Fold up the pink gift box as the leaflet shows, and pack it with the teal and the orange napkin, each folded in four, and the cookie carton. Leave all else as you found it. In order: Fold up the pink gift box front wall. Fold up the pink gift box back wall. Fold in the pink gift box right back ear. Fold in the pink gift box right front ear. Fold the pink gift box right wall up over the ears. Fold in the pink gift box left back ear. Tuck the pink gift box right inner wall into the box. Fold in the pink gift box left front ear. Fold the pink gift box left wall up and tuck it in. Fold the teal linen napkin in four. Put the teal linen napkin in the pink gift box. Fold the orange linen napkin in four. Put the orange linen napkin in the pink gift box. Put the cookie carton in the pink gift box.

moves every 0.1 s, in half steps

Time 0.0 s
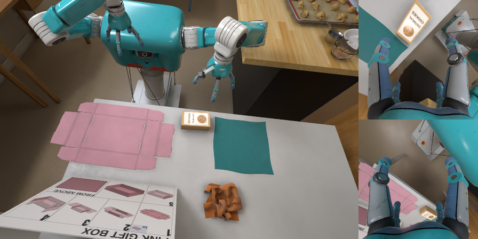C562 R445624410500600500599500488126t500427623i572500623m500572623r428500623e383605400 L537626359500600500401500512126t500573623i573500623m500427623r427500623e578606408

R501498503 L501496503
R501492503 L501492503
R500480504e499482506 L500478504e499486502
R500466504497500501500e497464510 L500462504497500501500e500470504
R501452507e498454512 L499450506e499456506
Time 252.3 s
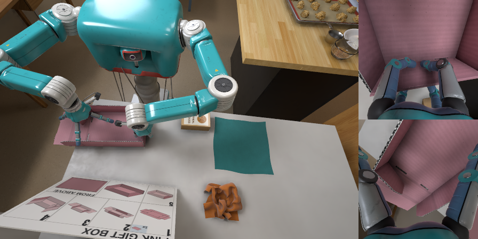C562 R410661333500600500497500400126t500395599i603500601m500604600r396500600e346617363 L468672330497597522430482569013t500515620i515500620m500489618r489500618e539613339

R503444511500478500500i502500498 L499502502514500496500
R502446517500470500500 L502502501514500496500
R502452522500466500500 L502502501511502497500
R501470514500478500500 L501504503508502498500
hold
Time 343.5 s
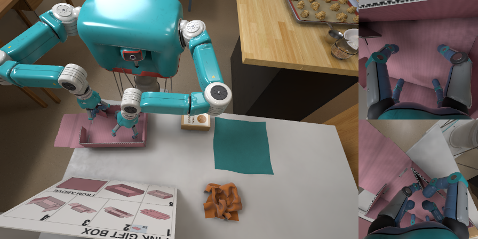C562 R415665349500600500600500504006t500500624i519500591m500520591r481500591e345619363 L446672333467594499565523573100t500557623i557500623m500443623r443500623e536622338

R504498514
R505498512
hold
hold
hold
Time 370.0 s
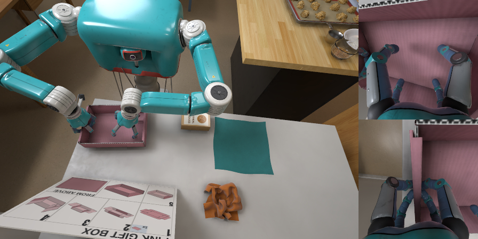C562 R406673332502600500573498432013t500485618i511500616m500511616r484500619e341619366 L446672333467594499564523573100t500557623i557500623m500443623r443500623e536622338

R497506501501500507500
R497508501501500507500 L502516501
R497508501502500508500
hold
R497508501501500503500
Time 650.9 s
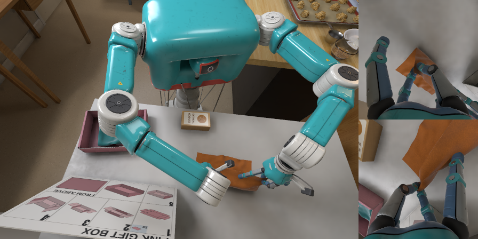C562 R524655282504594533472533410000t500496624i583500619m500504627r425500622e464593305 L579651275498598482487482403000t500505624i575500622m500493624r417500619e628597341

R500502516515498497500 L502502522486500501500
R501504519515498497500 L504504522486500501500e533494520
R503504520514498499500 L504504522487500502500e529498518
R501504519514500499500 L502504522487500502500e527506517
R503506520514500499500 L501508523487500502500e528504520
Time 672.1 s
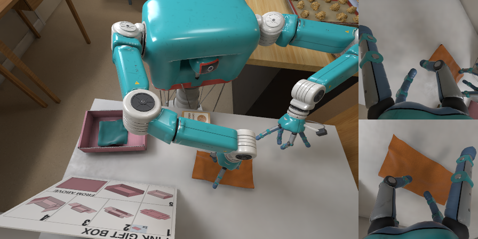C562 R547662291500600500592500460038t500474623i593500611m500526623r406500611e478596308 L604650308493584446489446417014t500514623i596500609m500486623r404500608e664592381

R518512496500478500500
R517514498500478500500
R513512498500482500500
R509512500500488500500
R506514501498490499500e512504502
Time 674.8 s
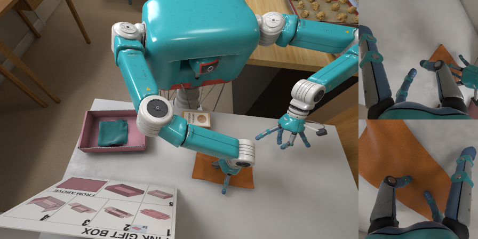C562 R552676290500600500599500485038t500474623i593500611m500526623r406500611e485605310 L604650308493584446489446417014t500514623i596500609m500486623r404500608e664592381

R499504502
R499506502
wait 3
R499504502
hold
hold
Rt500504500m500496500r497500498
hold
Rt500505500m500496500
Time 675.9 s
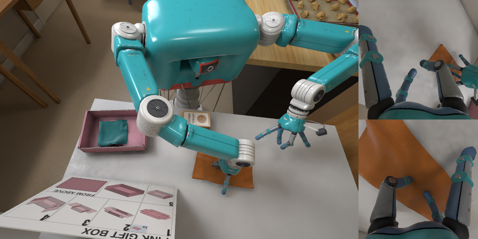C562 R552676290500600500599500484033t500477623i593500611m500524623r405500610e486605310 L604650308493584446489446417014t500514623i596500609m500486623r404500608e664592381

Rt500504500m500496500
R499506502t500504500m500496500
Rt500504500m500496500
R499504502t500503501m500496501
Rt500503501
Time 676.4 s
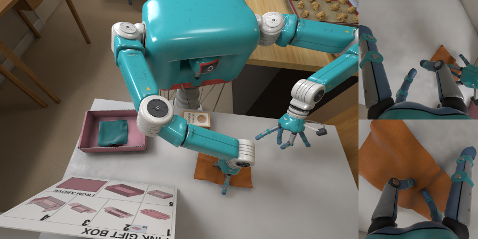C562 R552676290500600500599500484023t500483622i593500611m500519622r404500608e486605310 L604650308493584446489446417014t500514623i596500609m500486623r404500608e664592381

Rt500503501m500496501
Rt500504500m500496500
Rt500504500m500495500
Rt500504500m500495500
Rt500504501
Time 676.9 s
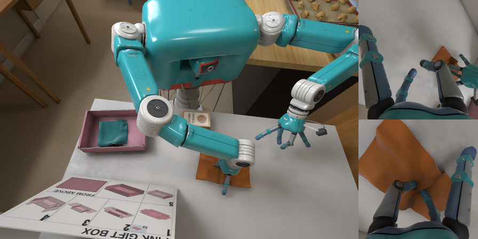C562 R552676290500600500599500485010t500489623i594500611m500512623r404500608e486605310 L604650308493584446489446417014t500514623i596500609m500486623r404500608e664592381

R498506504m500496500
Rt500501500m500495500
Rt500499500m500496500
Rt500506497i502500498m500492496r501500501
Rt500511494i499500500m500486491r505500504
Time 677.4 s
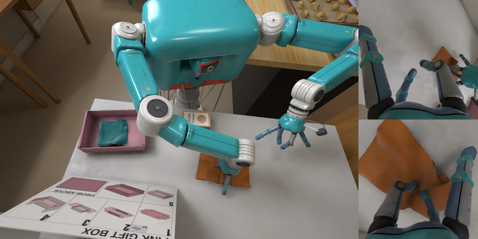C562 R553676290501600500599499484004t500491623i594500611m500509623r404500608e486605310 L604650308493584446489446417014t500514623i596500609m500486623r404500608e664592381

Rt500515492i496500503m500482488
Rt500512493i495500504r505500504
Ri496500503r505500504
Rr505500504
R500498500i498500501r506500504
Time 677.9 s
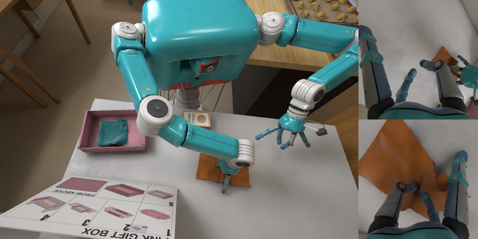C562 R552676290500600500599500484000t500494622i586500617m500507622r411500614e486605310 L604650308493584446489446417014t500514623i596500609m500486623r404500608e664592381

R499496502r506500504
R501494503r506500504
R501490503r506500503
R501486503i503500498r505500503
R499484502r504500502
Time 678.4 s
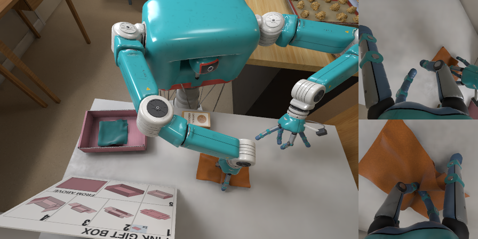C562 R552675290500600500599500484000t500494622i581500620m500507622r419500619e486604310 L604650308493584446489446417014t500514623i596500609m500486623r404500608e664592381

R500484500r504500502
R502486501
R501484503
R499478502r502500501
R497470501
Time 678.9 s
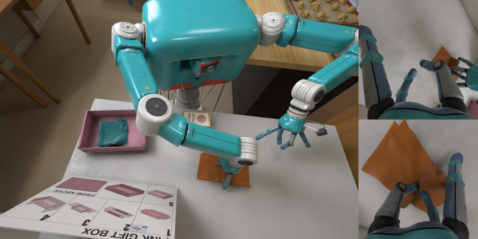C562 R553671290500600500599500485000t500494622i582500620m500507622r423500621e485602310 L604650308493584446489446417014t500514623i596500609m500486623r404500608e664592381

R499470502
R499472502
R499470502
R499468502
R499470502
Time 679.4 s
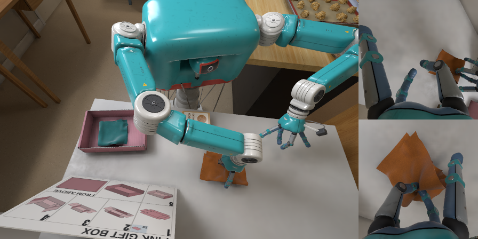C562 R552664290500600500599500485000t500494622i582500620m500507622r424500622e484598310 L604650308493584446489446417014t500514623i596500609m500486623r404500608e664592381

R499472502
R499470502
R499468502
R499468502500502500500
R499468502
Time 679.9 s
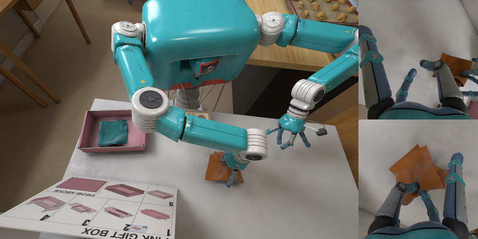C562 R552657290500600500599500484000t500494622i582500619m500507622r424500622e483595310 L604650308493584446489446417014t500514623i596500609m500486623r404500608e664592381

R498468504500502500500e499474502
R498466504500502500500e499476502
R496466503500504500500
R496468503
R496468503
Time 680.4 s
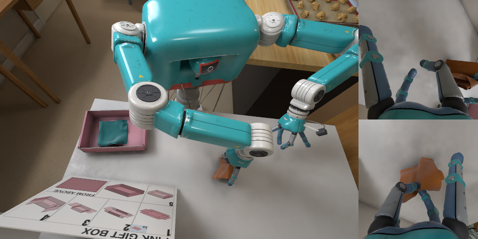C562 R551648290500600500598500482000t500494622i582500619m500507622r424500622e483589310 L604650308493584446489446417014t500514623i596500609m500486623r404500608e664592381

R498466504500502500500
R498464504
R498470504500502500500
R499484502
hold
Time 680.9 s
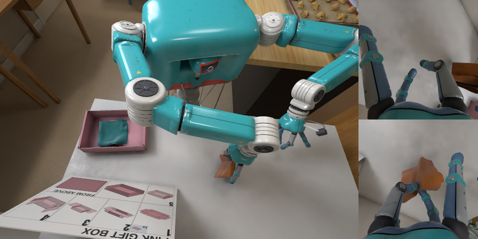C562 R551642291500600500598500480000t500494622i582500619m500507622r424500622e482586310 L604650308493584446489446417014t500514623i596500609m500486623r404500608e664592381

R499496502
hold
hold
hold
hold
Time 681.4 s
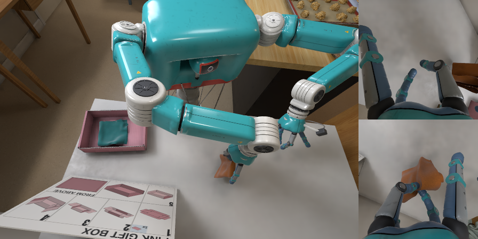C562 R551642291500600500598500480000t500494622i583500619m500507622r424500622e482586310 L604650308493584446489446417014t500514623i596500609m500486623r404500608e664592381

hold
hold
hold
hold
hold
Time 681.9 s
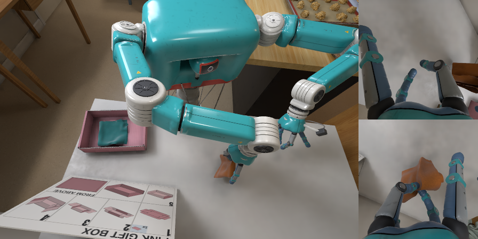C562 R551642291500600500598500480000t500494622i583500619m500507622r424500622e482586310 L604650308493584446489446417014t500514623i596500609m500486623r404500608e664592381

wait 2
R493486505500504500500
R485478510497510501500
R482474513497512501500
R480476512498510499500
R480476512500512500500
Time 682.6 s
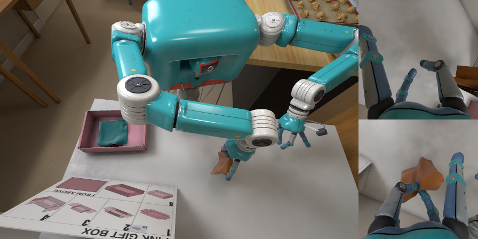C562 R548637293500600499596499473000t500494622i583500619m500507622r424500622e478583310 L604650308493584446489446417014t500514623i596500609m500486623r404500608e664592381

R480474512500512500500
R479476514500512500500
R475476516500514500500e473480499
R473478517500516500500e470478500
R473478517502516501500e472480501
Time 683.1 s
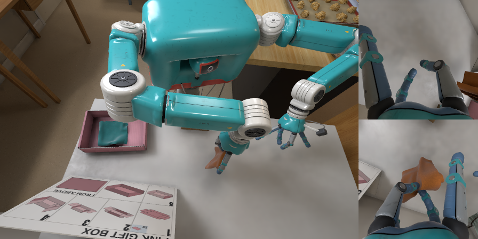C562 R541632296500600498592499461000t500494622i583500619m500507622r424500622e471578309 L604650308493584446489446417014t500514623i596500609m500486623r404500608e664592381

R470480518503518499500
R467480519503518499500
R465480522504520500500
R462480525504522502500
R459482526504524502500
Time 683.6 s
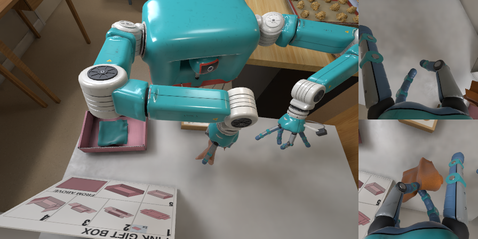C562 R534628301500600501585501447000t500495622i583500619m500507622r424500622e461574309 L604650308493584446489446417014t500514623i596500609m500486623r404500608e664592381

R458484527506524501500
R455486528506524501500
R452486531508526502500
R450486534508526502500
R446488537510528503500
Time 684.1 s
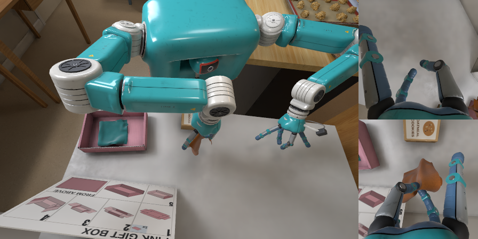C562 R520625309500600507568506427000t500495622i583500619m500507621r424500622e449572311 L604650308493584446489446417014t500514623i596500609m500486623r404500608e664592381

R445490539510528503500e447486515
R444490540510526503500
R443490542511524506500
R441492546511524506500
R439494549513526505500
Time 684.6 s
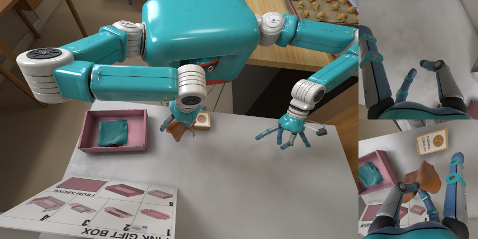C562 R505623320499599516548515413000t500495622i583500619m500507621r424500622e434569315 L604650308493584446489446417014t500514623i596500609m500486623r404500608e664592381

R439494551513524505500
R440494552513522505500
R439496554514520508500
R437498555514520508500
R437498555515518506500e439498542
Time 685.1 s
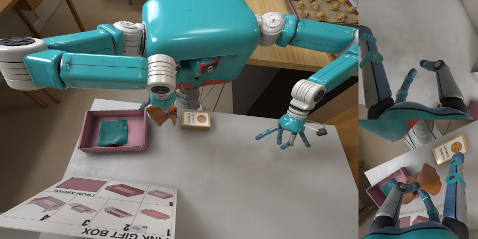C562 R488623335498596528528528408000t500495622i583500619m500507621r424500622e417569323 L604650308493584446489446417014t500514623i596500609m500486623r404500608e664592381

R438498553515516506500
R439498551514514508500
R438500548514514508500
R442500544515512506500
R454500534513508505500
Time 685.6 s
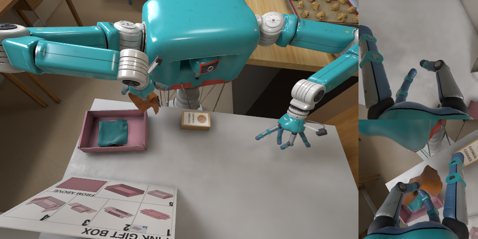C562 R471623348498591541513541410000t500494622i583500619m500507621r424500622e401571336 L604650308493584446489446417014t500514623i596500609m500486623r404500608e664592381

R465500522509506505500
R470498518507504504500
R473498517506504501500e473536517
R475500516506502501500e474560502
R476500510506502501500e480568496
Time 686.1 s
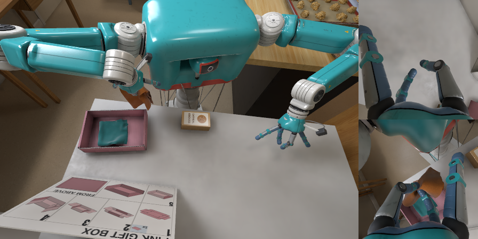C562 R463624354497588548508548412000t500494622i583500619m500507621r424500622e394578342 L604650308493584446489446417014t500514623i596500609m500486623r404500608e664592381

R479498509505502503500e481560497
R481500510505504503500e483550502
R479500509e484540509
R472500510506502501500e481526524
R461502513511502501500e473506547
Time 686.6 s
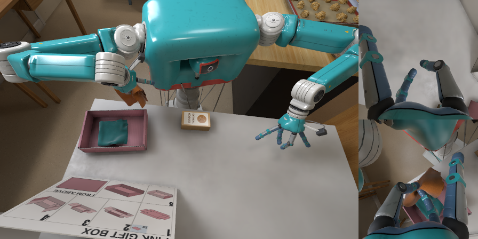C562 R457625356497586552505552415000t500494622i583500619m500507621r424500622e389590344 L604650308493584446489446417014t500514623i596500609m500486623r404500608e664592381

R454504514511502501500e470476568
R450504512510502503500e477452576
R452504508508502502500
R455506503508500502500
R459508501509498500500
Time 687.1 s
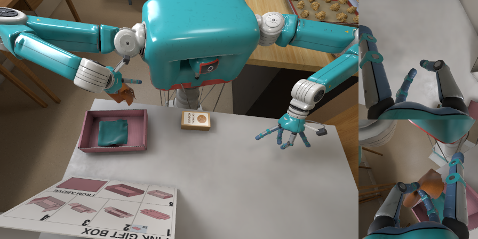C562 R446626358497581559503559419000t500494622i583500619m500507621r424500622e384578363 L604650308493584446489446417014t500514623i596500609m500486623r404500608e664592381

R462508498507498499500
R465508497506500501500
R469508499504500500500
R473510499504498500500
R478510499
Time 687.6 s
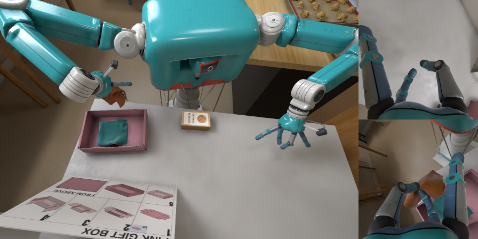C562 R436629358497577564504564424000t500494622i583500619m500507621r424500622e386570370 L604650308493584446489446417014t500514623i596500609m500486623r404500608e664592381

R480510499502500501500
R485510499
R489510499
R494510499
R496512500
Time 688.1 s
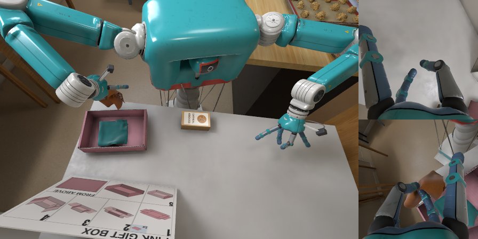C562 R432633357496576565504566425000t500494622i583500619m500507621r424500622e386569371 L604650308493584446489446417014t500514623i596500609m500486623r404500608e664592381

R497512501
R499512502
R502512501
R504512502498500499500
R504512502
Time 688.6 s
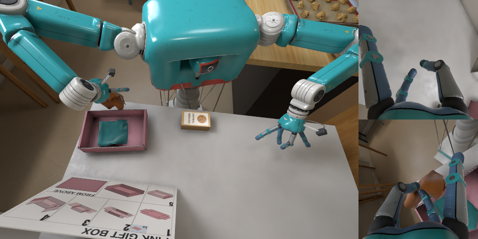C562 R432637357496576565504565424000t500494622i583500619m500507621r424500622e386571370 L604650308493584446489446417014t500514623i596500609m500486623r404500608e664592381

R501510503497500501500
hold
hold
R502496501
hold
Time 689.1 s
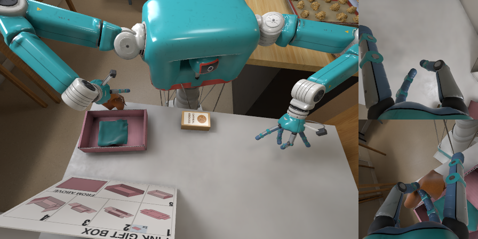C562 R432639357496577564504564424000t500494622i583500619m500507621r424500622e386571369 L604650308493584446489446417014t500514623i596500609m500486623r404500608e664592381

hold
hold
hold
hold
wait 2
R501502494498500499500
